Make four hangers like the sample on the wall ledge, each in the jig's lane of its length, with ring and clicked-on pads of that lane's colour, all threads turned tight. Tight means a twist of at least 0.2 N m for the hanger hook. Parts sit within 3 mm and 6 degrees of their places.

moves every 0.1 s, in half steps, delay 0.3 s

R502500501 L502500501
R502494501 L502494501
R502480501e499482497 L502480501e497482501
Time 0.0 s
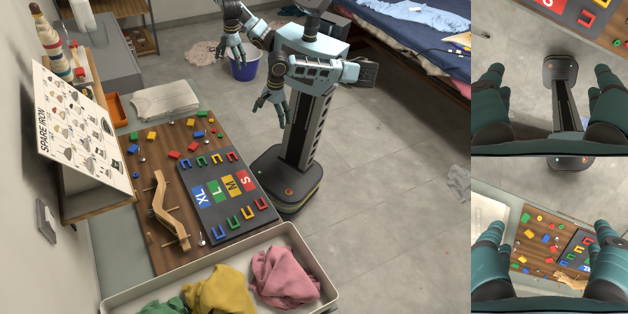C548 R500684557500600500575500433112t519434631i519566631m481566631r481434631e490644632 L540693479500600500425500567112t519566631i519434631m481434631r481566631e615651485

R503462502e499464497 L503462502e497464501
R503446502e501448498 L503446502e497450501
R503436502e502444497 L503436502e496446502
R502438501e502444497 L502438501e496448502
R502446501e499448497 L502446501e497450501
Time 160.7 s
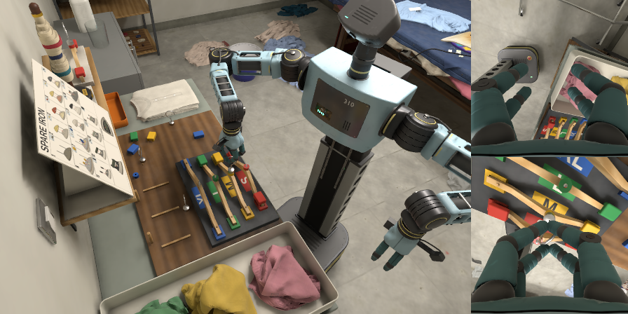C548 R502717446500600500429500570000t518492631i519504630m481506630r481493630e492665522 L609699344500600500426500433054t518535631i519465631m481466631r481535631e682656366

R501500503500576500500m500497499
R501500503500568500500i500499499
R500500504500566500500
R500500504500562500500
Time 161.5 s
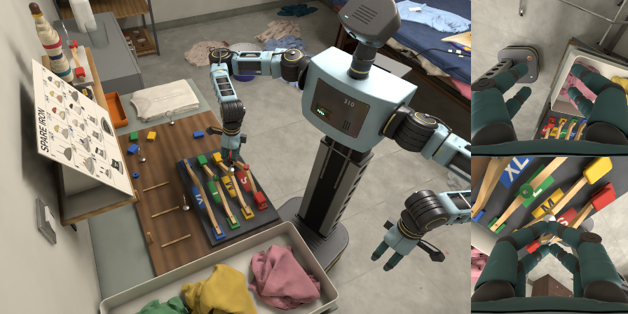C548 R502717446500600500528500596000t518491631i519504629m481507631r481494630e492666522 L609699344500600500426500433054t518535631i519465631m481466631r481535631e682656366

hold
hold
hold
hold
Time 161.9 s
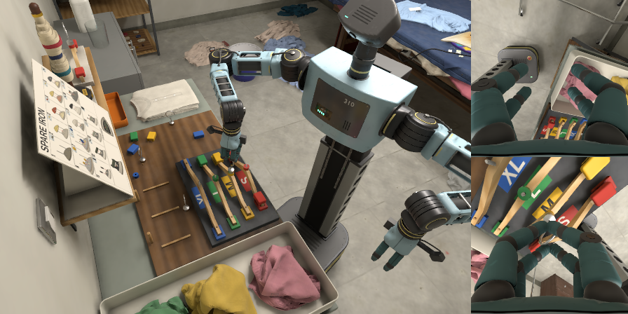C548 R503717446500600500532500595000t518491631i519504629m481507631r481494630e492666522 L609699344500600500426500433054t518535631i519465631m481466631r481535631e682656366

R500490504500462500500t500501499i500501500m500498499r500501499
R500480504500430500500t500492501i500510502m500507501r500492501
R500462504500434500500t500478502i500525503m500523502r500477502
R498448506500462500500t500471501i500532501m500531501r500470501
R490436527500484500500i500527500m500527500r500474500
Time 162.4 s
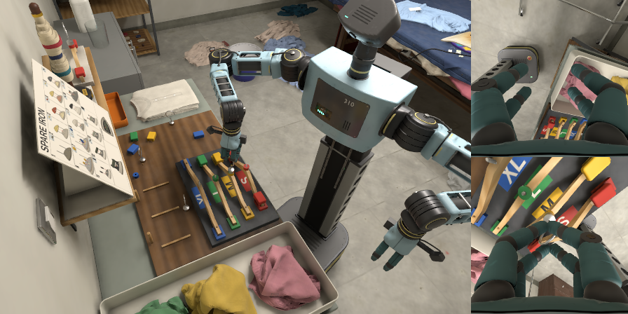C548 R502717446500600500527500596000t518491631i519505629m481507631r481493630e492666522 L609699344500600500426500433054t518535631i519465631m481466631r481535631e682656366

R476438553500492500500i500516499m500516499
R458478585500492500500r500493499
R450528606500488500500m500502499
R443564616500486500500
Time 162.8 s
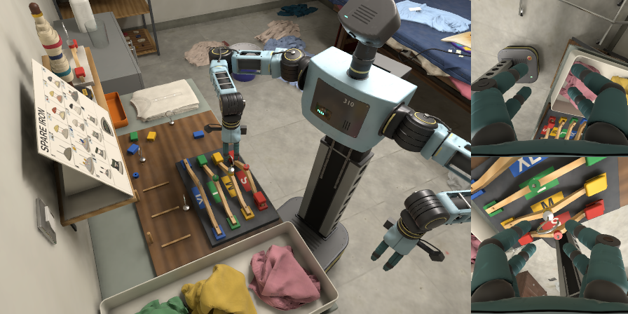C548 R502709447500600500497500600050t518465632i519532632m481532632r481468632e492663523 L609699344500600500426500433054t518535631i519465631m481466631r481535631e682656366

R443576620500486500500t500501500i500499500m500499500r500501500
R442580617502486501500i500499500
R444580618502486501500
R442580617502486501500
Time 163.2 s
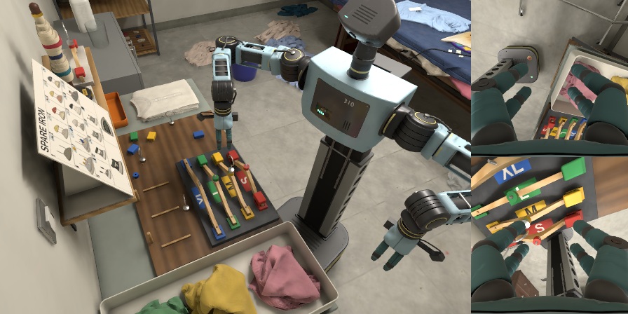C548 R494710463501600499490501600061t518461632i519538631m481538631r481461631e499660540 L609698344500600500426500433054t518535631i519465631m481466631r481535631e682656366

R444578618501486503500
R442578617501486503500
R444578618501486503500
R445580617502486501500e520496517
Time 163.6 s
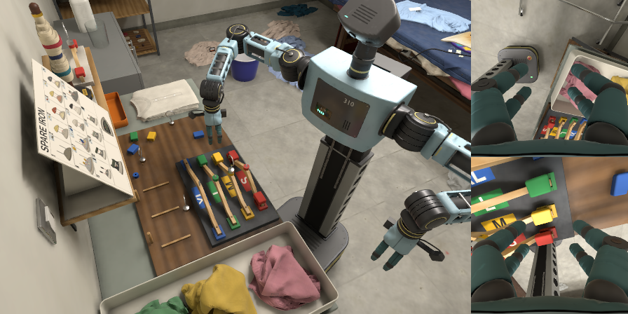C548 R483724484501600500482501598059t518462632i519538631m481537631r481462631e509656555 L609698344500600500426500433054t518535631i519465631m481466631r481535631e682656366

R445580614502486501500
R446576608501488503500
R451570599501488503500
R467562571
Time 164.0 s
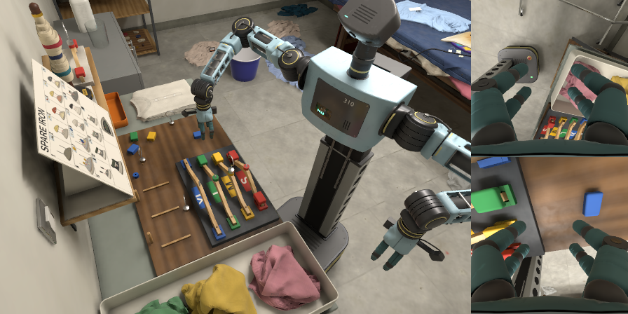C548 R472739504501600500474500596059t518462632i519538631m481537631r481462631e515653560 L609698344500600500426500433054t518535631i519465631m481466631r481535631e682656366

R482552540
R495534516500498500500
hold
R502504501
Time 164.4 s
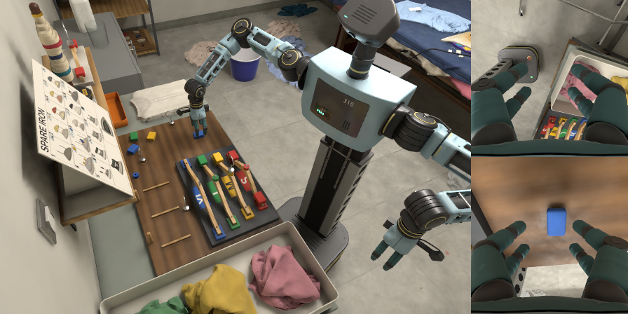C548 R463753523500600500467500594059t518462632i519538631m481537631r481462631e514655559 L609698345500600500426500433054t518535631i519465631m481466631r481535631e682656366

hold
hold
hold
hold
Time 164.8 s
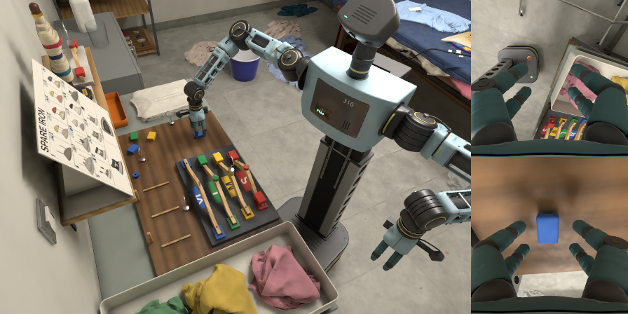C548 R462756524500600500466500594059t518462632i519538631m481537631r481462631e513656558 L609698344500600500426500433054t518535631i519465631m481466631r481535631e682656366

R501498498
R502498497
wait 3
R502524501t500505500i500494500m500494500r500506500
R502546501499500502500t500512500i500488500m500488500r500512500
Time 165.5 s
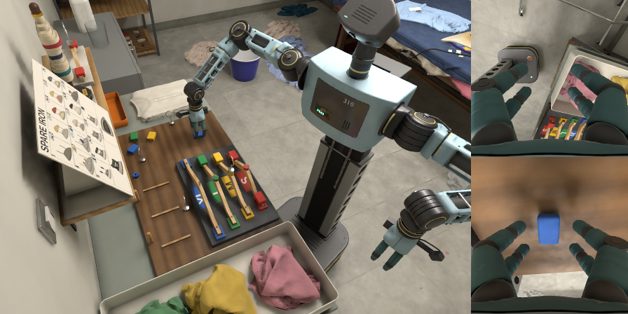C548 R462756523500600500466500594059t518462632i519538631m481537631r481462631e513656558 L609698344500600500426500433054t518535631i519465631m481466631r481535631e682656366

R500542500i500488500r500512500
R500522500t500512500i500488500m500488500r500512500
Rt500504499i500495499m500494499r500505499
Rt500513496i500482495m500481494r500518495
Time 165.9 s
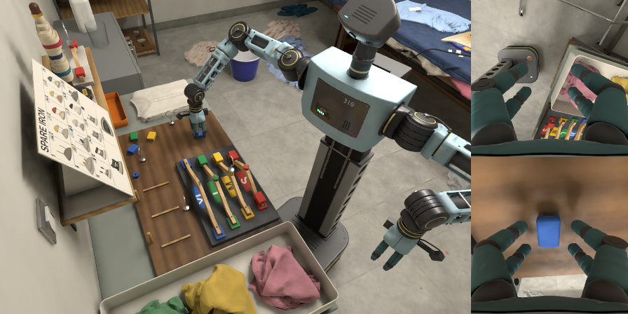C548 R462760523500600500466500594051t518466632i519533631m481533632r481466631e512657557 L609698344500600500426500433054t518535631i519465631m481466631r481535631e682656366

Rt500504499i500494499m500494499r500505499
Rt500514496i500480493m500480493r500520494
Rt500523491i500467484m500467484r500533485
R502496501t500528488i500460478m500460478r500539479
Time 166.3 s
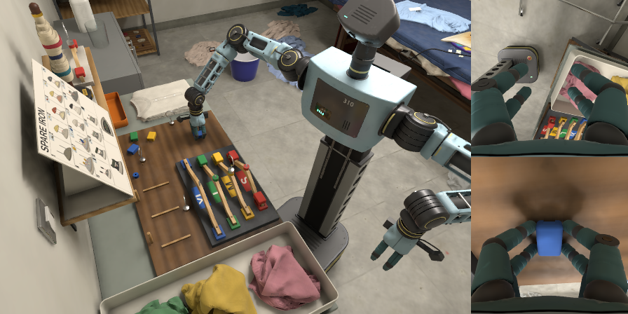C548 R462763523500600500466500594031t518477631i519523631m481523631r481476631e511658556 L609698344500600500426500433054t518535631i519465631m481466631r481535631e682656366

R503478499
R504456493502504501500t500526488
R510436466500512500500
R516428434500522500500
R522434398500532500500
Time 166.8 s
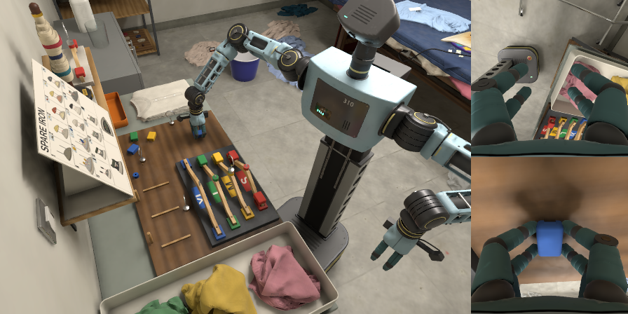C548 R462761523500600500466500594027t518479630i519522631m481522631r481478631e511658557 L609698344500600500426500433054t518535631i519465631m481466631r481535631e682656366

R526446377500540500500
R529456364500544500500
R531458361498546499500
R531458361498546499500
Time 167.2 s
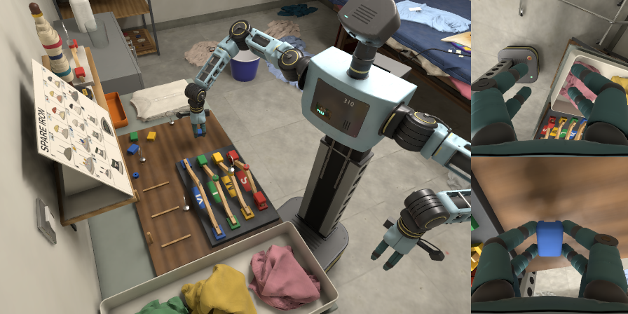C548 R466748508499600500483500599027t518479630i519522631m481522631r481478631e512656557 L609698344500600500426500433054t518535631i519465631m481466631r481535631e681656366

R531458361498546499500e447532434
R531460361498546499500e447528424
R531460361500546500500
R531460361500546500500
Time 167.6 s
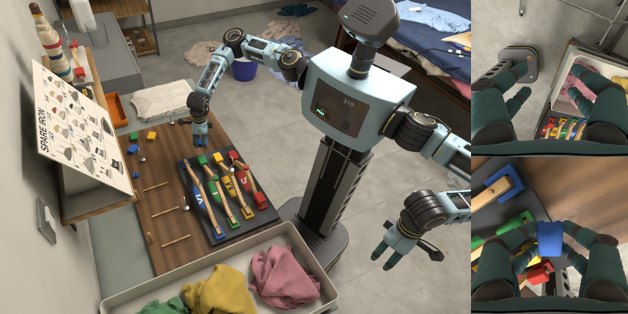C548 R470742486499600500507500600027t518479630i519522631m481522631r481478630e506660551 L609698344500600500426500433054t518535631i519465631m481466631r481535631e682656366

R531458361500546500500
R529458360497546501500
R531458361497546501500
R531458361497546501500
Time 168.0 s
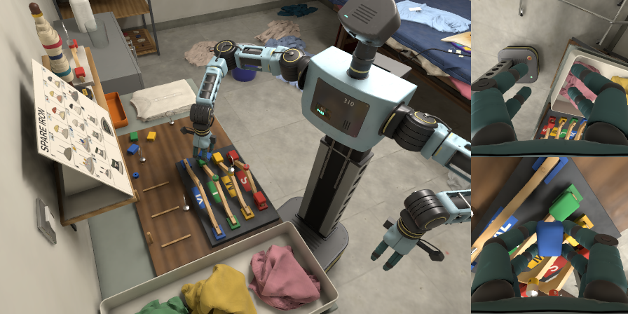C548 R476735462500600501535500594027t518479630i519522631m481522631r481478630e497665536 L609698344500600500426500433054t518535631i519465631m481466631r481535631e682656366

R530458363500546500500
R530460363500546500500e496494365
R531460361499546502500
R531472361497546501500
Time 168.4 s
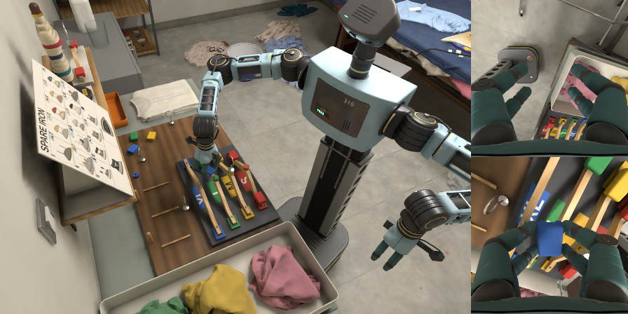C548 R481728437500600500559500581027t518479630i519522631m481522631r481478630e491669516 L609698344500600500426500433054t518535631i519465631m481466631r481535631e682656366

R532488364497546501500
R528530378497542501500
R523568396498536503500
R515602431498524503500
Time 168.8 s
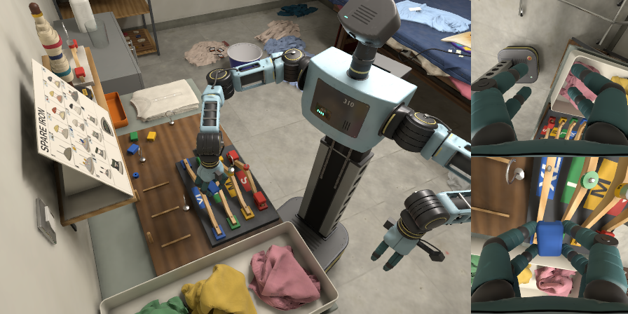C548 R486722412500600501579499561027t518479630i519522631m481522631r481478630e492668491 L609699344500600500426500433054t518535631i519465631m481466631r481535631e682656366

R506612464
R499600490497504501500
R497578501497502501500
R498548506
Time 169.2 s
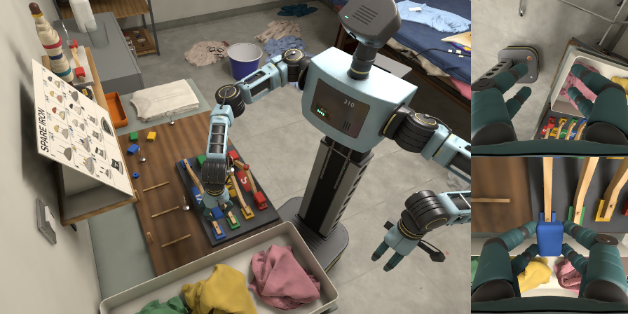C548 R491734394500600501590499544027t518479630i519522631m481522631r481478630e501671471 L610699344500600500426500433054t518535631i519465631m481466631r481535631e682656366

hold
Rt500525489i500461478m500461477
hold
hold
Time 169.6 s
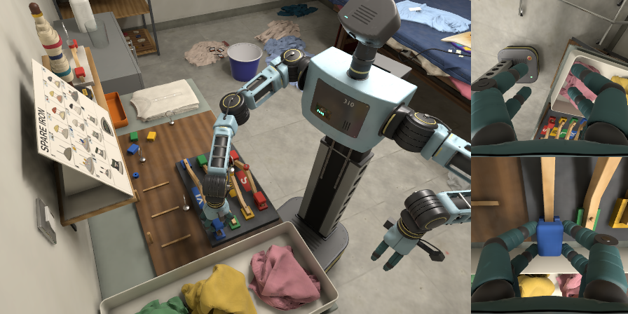C548 R491746393500600501590500543027t518479630i519522631m481522631r481478630e505677467 L609698344500600500426500433054t518535631i519465631m481466631r481535631e682656366

hold
R500498504
R498498506
hold
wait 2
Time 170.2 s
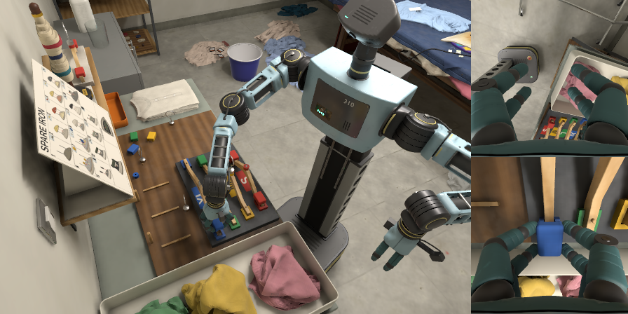C548 R490747394500600500590500543027t518479630i519522631m481522631r481478630e505677468 L609699344500600500426500433054t518535631i519465631m481466631r481535631e682656366

R500506504502498501500
R498514506504496500500
R498522506
R498522506
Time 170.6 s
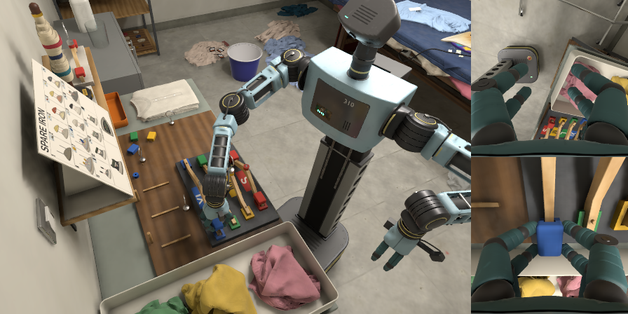C548 R490747394500600500590500543027t518479630i519522631m481522631r481478630e505677468 L609699344500600500426500433054t518535631i519465631m481466631r481535631e682656366

R501516503
R503508499
R504504498
R504502498
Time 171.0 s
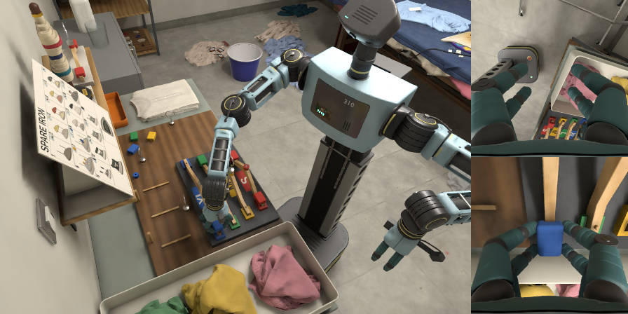C548 R490750394500600502590499544027t518479630i519522631m481522631r481478630e507678467 L609699344500600500426500433054t518535631i519465631m481466631r481535631e682656366

R502504501
R498508506
R498516506
R498520506
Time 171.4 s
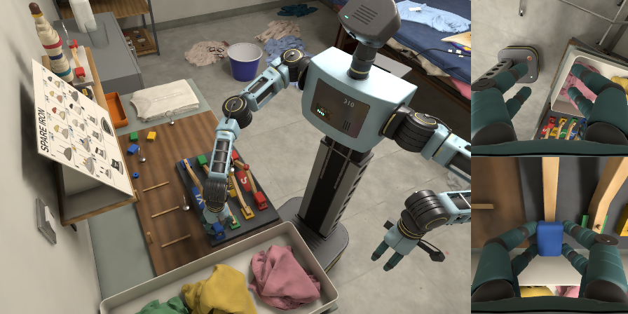C548 R490751394499600502590500544027t518479630i519522631m481522631r481478630e508679465 L609699344500600500426500433054t518535631i519465631m481466631r481535631e682656366

R501522506
R500528504
R500528504
hold
